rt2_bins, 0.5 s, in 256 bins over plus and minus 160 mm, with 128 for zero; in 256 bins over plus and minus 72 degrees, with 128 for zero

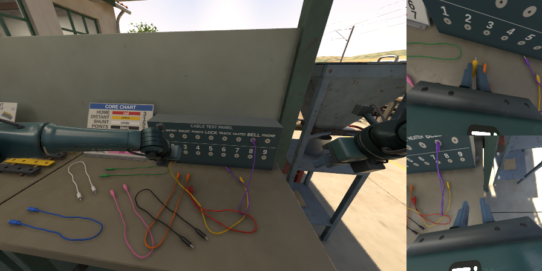R 481 -284 225, 59 10 -80, 17 -99 0, 26. L 583 195 125, 65 1 -76, 2 -100 0, 10. Base. Camera 121 11 466, 90 11 -43, 12 -99 0

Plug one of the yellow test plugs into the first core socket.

0 128 128 128 128 128 128 196 157 207 104 128 126 127 254 128 128 128
